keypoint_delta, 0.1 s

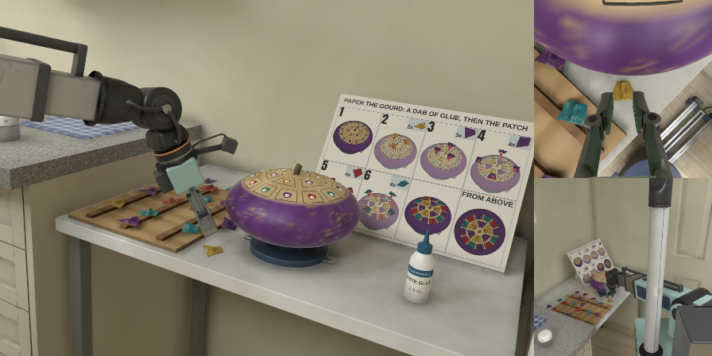R -79 360 874, 41 90 13, 31 -1 -95, 24. Base. Camera 1215, 2 29 96, 100 -8 0

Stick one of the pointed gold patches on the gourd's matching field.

R511527502502498502502499502 B500500500
